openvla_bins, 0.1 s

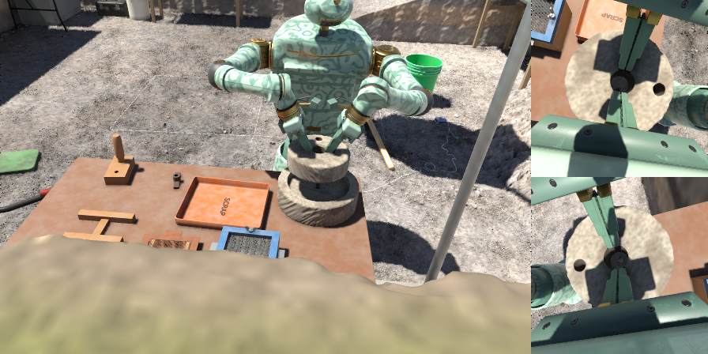R 127 -89 1251, 45 75 48, -10 58 -81, 1. L 193 -84 1247, -48 68 55, 11 -57 81, 1. Base. Camera 863, 2 -81 -59

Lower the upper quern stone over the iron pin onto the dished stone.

128 128 128 128 128 128 70 128 128 128 128 128 128 70 128 128 128
